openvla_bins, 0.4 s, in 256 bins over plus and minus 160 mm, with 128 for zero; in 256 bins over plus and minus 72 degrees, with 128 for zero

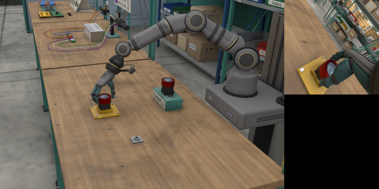R -156 16 1343, 0 90 44, -81 26 -53, 64, tips 12 1 105, 20 77 105, 6 77 105. Base. Camera 653, 2 -91 -42

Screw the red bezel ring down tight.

128 128 129 128 95 113 203 128 128 128 128 128 128 128 128 128 128 128 128
